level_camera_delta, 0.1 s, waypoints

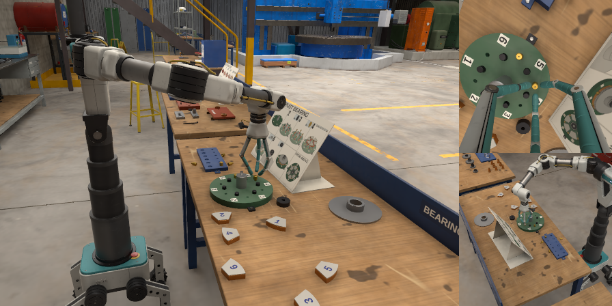R 111 551 1196, 0 100 0, 96 0 29, 24, tips 0 -18 200, 16 10 199, -16 9 200. Base. Camera 1434, 1 37 93, 100 -1 0

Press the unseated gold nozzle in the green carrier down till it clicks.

R500502500500500499486t500508500i494497500m507496500 B500501500
